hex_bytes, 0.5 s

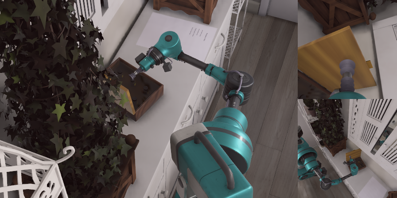R -71 1318 1076, -75 27 -61, -30 -95 -6, 40. Camera 1539, -1 80 60, 100 1 0

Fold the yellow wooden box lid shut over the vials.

82B82FA007128EE8FDFFF
